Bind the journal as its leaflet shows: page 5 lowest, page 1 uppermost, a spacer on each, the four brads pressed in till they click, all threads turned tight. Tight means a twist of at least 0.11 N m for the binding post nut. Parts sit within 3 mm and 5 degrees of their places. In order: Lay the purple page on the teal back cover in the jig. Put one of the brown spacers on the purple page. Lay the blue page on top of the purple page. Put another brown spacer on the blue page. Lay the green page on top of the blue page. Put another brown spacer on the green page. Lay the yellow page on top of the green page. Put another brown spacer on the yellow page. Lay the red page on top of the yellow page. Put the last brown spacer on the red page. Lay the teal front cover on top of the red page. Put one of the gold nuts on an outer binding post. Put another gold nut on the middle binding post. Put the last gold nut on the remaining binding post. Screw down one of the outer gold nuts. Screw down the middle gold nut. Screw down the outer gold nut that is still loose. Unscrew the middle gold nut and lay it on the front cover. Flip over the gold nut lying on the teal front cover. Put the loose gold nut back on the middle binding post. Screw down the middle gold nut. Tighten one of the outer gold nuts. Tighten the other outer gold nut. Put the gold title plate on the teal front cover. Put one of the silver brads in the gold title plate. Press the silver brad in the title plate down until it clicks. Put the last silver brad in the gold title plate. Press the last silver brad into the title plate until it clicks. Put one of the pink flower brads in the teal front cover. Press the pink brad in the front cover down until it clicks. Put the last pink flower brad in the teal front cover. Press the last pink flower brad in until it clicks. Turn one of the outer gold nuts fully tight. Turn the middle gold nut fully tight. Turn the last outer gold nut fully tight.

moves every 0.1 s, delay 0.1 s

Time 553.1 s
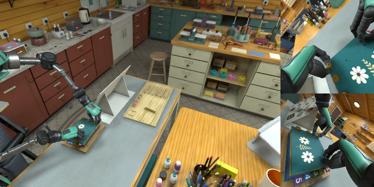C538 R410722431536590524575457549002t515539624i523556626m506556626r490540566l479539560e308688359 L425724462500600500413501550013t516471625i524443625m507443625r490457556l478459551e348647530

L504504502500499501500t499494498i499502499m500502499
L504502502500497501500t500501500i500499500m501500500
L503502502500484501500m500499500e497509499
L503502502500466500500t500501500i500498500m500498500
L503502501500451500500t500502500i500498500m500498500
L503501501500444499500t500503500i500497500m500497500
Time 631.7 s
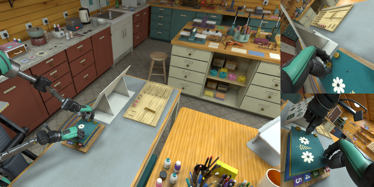C538 R410722431536590524575457549002t515539624i523556626m506556626r490540566l479539560e308688359 L415723466500600499436499423014t513470624i524442625m506441624r490458557l478459551e336680510

L501502500501452501500r499499499
L501503500501473500500t503491498i499505498m500503499
Rt498486502 L501503500t502494499m500503499
hold
Lt502493498
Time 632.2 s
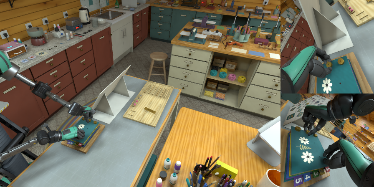C538 R410722431536590524575457549003t515538624i523556626m506556626r490540566l479539560e308688359 L415723466501600500485500401014t514469624i524441625m506440625r490458556l478458551e343679492

L502503500500501501500t501494499i499505499
L502502500500502501500t500498500i500502500m500501500
Rt499487503 L502501501500505501500t500501500i500499500m500499500
L503501502500523500500t500501500m500499500
L503501502499543500500t500502500i500498500m500498500e485504542
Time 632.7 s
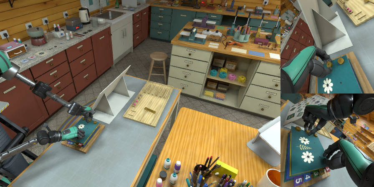C538 R410722431536590524575457549003t515538624i523556626m506556626r490540566l479539560e308688359 L415723466500600500480500402016t514470624i525440626m506439625r490458556l478458551e343679492

L503502502499556500500t500502500i500498500m500497500
L503502502500559501500t501499500i499504500m500503500r501502510l501503509
L502503501500559501500i499507500m500505500
L503503501500559501500t501498500r500501508e486481554
Rt499487503 L502503501499560501500i499502499m500505500
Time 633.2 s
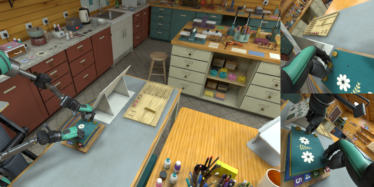C538 R410722431536590524575457549003t515539624i523556626m506556626r490540566l479539560e308687359 L415723466500600501409500459016t514472625i524441627m506441626r490460565l479462559e334678516

L502502501499560501500t500496499i499505498m500501499
L501502500499559501500t500491498i499507498m500502499r500500499l500499499
L501502499499556501500t501488497i498511497m500503498r500500497l501500497e507468523
L502503500498537500500t501488497i497512496m499505497l501500497
L503503501498513500500r500500497l501500497
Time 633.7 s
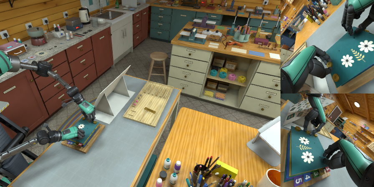C538 R410722431536590524575457549003t515538624i523556626m506556626r490540566l479539560e308688359 L415723466500600501415499553013t514470624i525441627m506442625r490460564l479461558e332665535

L502504501499483501500t502491498m500504499r500500497l501500497e495510496
L502503502500459500500t502492498i498509497m500502499e492523487
L502503502500445500500t503491498i498510497m500503499r500500497l500500498
L503503502500441499500t503489497m500504498l500500498
L503503501500440499500i498511496r500499497
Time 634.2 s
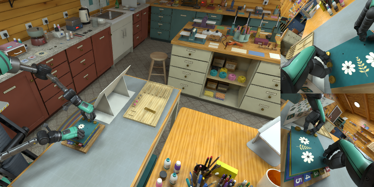C538 R410722431536590524575457549002t515539624i523556626m506556626r490540566l479539560e308688359 L415723466499600500400499507013t513470624i524441627m506443625r490460560l479461554e331669532

L502503501500439499500l500499498
L502502501500440500500t504488497r500499498e516519444
L502502500501440500500
L502502499501440500500
L502502499501442500500t504489497i498508497m500503499r500499499l500499500
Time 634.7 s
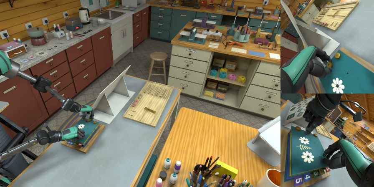C538 R410722431536590524575457549002t515539624i523556626m506556626r490540566l479539560e308688359 L415723467500600499442499419013t513470624i525443626m506443624r490459557l479460552e337680508

L502501499501460500500t502496499i499503499m500501500
L502500499501485501500t500501500i500499500m500499500r500501500l500501500
L503500500501516500500t500502500r500501501l500501500e497501514
L504501501500540500500t500502500i500499499m500499499
L504502501500554500500t500503500i500499499m500499499
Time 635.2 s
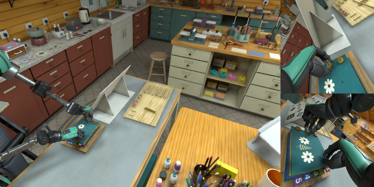C538 R410722431536590524575457549003t515539624i523556626m506556626r490540566l479539560e308688359 L415723467500600500467500406016t513472624i525441626m506441625r491459557l478460552e342680495

L503503501500558501500t502497500i499504499m500499500r500501507l501501506e482495556
L502503501500559501500t502498500i499506500r500501509l501501508
L502503501499559501500m500499501
L502502501499559501500t501496499i499502499m500501500
L502502501499559501500t500491498i498504497m500503499r499499499l500499499
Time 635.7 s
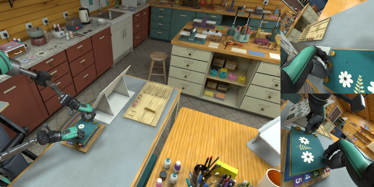C538 R410722431536590524575457549002t515539624i523556626m506556626r490540566l479539560e308688359 L415723466500600500403500477017t515472624i525442627m506439625r491460566l479461559e333676521

L502503502499559501500t500488497i498506497m500505498r500500497l501500497e499470533
L502503501499557501500i498508497r500500497l501500497e508466525
L504502502499539500500r500500497l501500497e510473515
L504503502499515500500r500500497
L503504502499486501500r500500497l500500498e495510496
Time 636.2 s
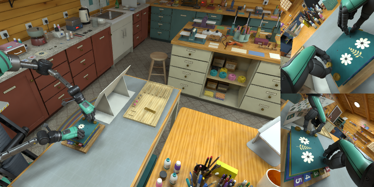C538 R410722431536590524575457549003t515539624i523556626m506556626r490540566l479539560e308688359 L414723466500600501418500558013t514469624i524441626m506441625r490460562l480461556e333662536

Rt498487503 L503504502499461501500r500500497l500500498e491525487
L504503503500445500500t500492498r500500497l500500498
L504503503500440499500t501491498l500499498
L504503503500439499500r500499498
L503503502500440499500l500499499
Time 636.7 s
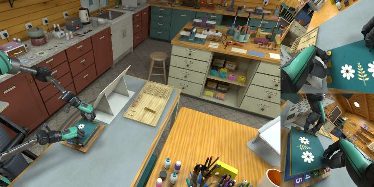C538 R410722431536590524575457549002t515539624i523556626m506556626r490540566l479539560e308688359 L415723466500600499401500489013t513469624i524442626m506441625r491460558l479460553e331672529

L503503502501440500500l500499499e516519444
L502503502501440500500i499506498r499499499
L502502501501440501500
L501503500501441501500
L501503500501457501500t502489497r500499499l500499499
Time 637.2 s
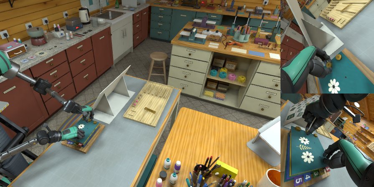C538 R410722431536590524575457549002t515539624i523556626m506556626r490540566l479539560e308688359 L415723467500600499458499409013t513470624i524443625m506441625r490459557l478459552e339680503

Rt498486503 L501503500501479500500
hold
hold
L502503500
L502503500500501501500t501494499i499504499m500503499r500499500
Rt499486502 L502502501500503501500t500499500i500501500m500501500r500499500
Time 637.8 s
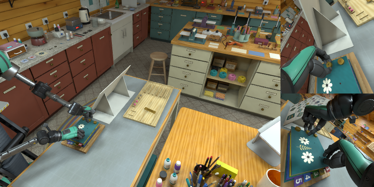C538 R410722431536590524575457549002t515539625i523556626m506556626r490540566l479539560e308688359 L415723467501600500485500401013t513469624i525442626m506440625r490458556l478458551e343679491

L503501501500510501500t500501500i500499500m500499500r500501500
L503501501500529500500t500501500m500499500r500501500e491504529
L503502502500547500500t500502500i500498500m500498500
L502502502500557500500t500502500i500497500m500497500
L503502502499559501500t502498500i499506500m500504500r500501510l501503509
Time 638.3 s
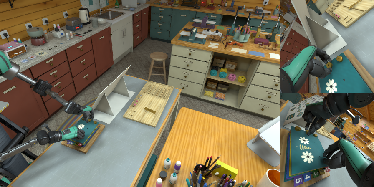C538 R410722431536590524575457549002t515539624i523556626m506556626r490540566l479539560e308688359 L415723467500600500452500412018t513472624i525440626m506439625r490458556l478458551e339680502

L503502501499560501500t502498500e484484556
L503502500500560501500i499508499m500505500
L502502500500560500500i499502499m500505500r500500502
L502503500499559501500m500505500
L501503501499559501500t500495499i499506498m500501499
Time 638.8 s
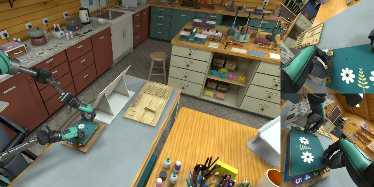C538 R410722431536590524575457549003t515538624i523556626m506556626r490540566l479539560e308688359 L415723466500600501401500485015t515473625i525443627m507442625r490459566l479461559e332672527

L501502500498552501500t500491498i498510497m500502498r500500499l500500499e509468521
L502503500498531500500t501488497i498513496m499504497r500500497l500500497
L502503501499505500500i497513496l501500497
L501504501499475501500r500500497e493516493
L502503502499454501500t503488497r500500497l501499497e492527484
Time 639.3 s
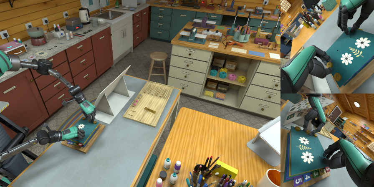C538 R410722431536590524575457549003t515538624i523556626m506556626r490540566l479539560e308688359 L415723466500600500417500556012t514470624i525443627m506444625r490460563l479461557e333662536

L502503502500442500500t504489497i497511496
L502503502500440499500r500500497l500500498
L502503501500440499500r500500497l500500498
L502502501501440499500
L502502500501440500500t505488497i497511496r500499498l500499498e518517441
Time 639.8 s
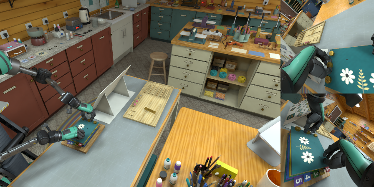C538 R410722431536590524575457549003t515538624i523556626m506556626r490540566l479539560e308688359 L415723467500600499402500481012t513470624i525443627m506444625r490460560l479461554e332675523

L502502499501440500500
L502502499501440500500
L502502499501446500500t504491498i498508497m500502499
L502501498501467500500t501497500i499502500m500501500
L503501499501493500500t500501500i500499500m500499500
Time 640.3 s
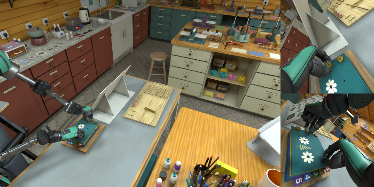C538 R410722431536590524575457549003t515539624i523556626m506556626r490540566l479539560e308688360 L415723467500600499472499404013t513471624i525443626m506444625r491459557l479460552e341680496

L504501500500524501500t500502500i500499500e494502522
L504501501500546501500t500502500i500499499m500499499e487503544
L503502501500557501500t500503500i500498500m500498500e483499556
L503502501499558500500t502494500i499508499m501500500r499501509l500501508
L503502501499558501500t502492500m501499500
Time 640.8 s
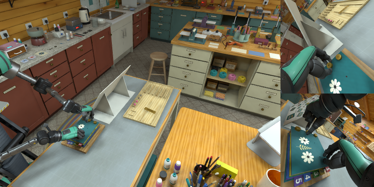C538 R410722431536590524575457549003t515538624i523556626m506556626r490540566l479539560e308688359 L415723467500600500436500423018t513474624i525441626m506441625r491459557l479460552e338680507

L503502501499559501500t502495500
L502503501500559501500t501494499i498505498m500501500r500500501l500500501e490474546
L502503501499559501500t501490497i497507497m499504499r500500497l500500498
L502503501499558501500t501487496i497509496m499505498l501500497
L502503501499553501500i497510496r500500497e508469521
